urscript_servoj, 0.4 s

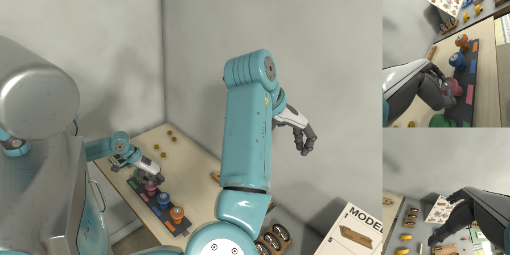R joints 102 6 -55 75 51 -108 53, 552 -30 1295, 0 0 -100, 100 0 0, 96, tips 15 -12 123, 21 106 124, 4 106 125. L joints -29 19 20 132 38 -67 -19, 286 322 860, 0 0 -100, -96 28 0, 12, tips 18 -28 106, 18 -65 108, 7 -45 64. Torso joints 372. Base. Camera 261 -415 1670, 19 79 -59, 98 -22 3
servoj([1.7799, 0.1008, -0.9609, 1.3050, 0.8956, -1.8898, 0.9287]) # right
rq_move(0) # right
set_thumb([0.015, -0.012, 0.123]) # right
set_index([0.021, 0.106, 0.124]) # right
set_middle([0.004, 0.106, 0.125]) # right
servoj([-0.5100, 0.3254, 0.3475, 2.3126, 0.6630, -1.1725, -0.3290]) # left
rq_move(224) # left
set_thumb([0.018, -0.028, 0.106]) # left
set_index([0.018, -0.065, 0.108]) # left
set_middle([0.007, -0.045, 0.064]) # left
set_torso([0.372])
set_base([0.000, 0.000, 0.0000])

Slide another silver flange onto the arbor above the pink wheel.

servoj([1.7803, 0.0993, -0.9615, 1.3031, 0.8952, -1.8894, 0.9285]) # right
servoj([-0.5181, 0.3941, 0.4438, 2.3582, 0.7664, -1.2368, -0.3047]) # left
rq_move(199) # left
set_thumb([0.017, -0.022, 0.107]) # left
set_index([0.017, -0.072, 0.108]) # left
set_middle([0.007, -0.045, 0.069]) # left
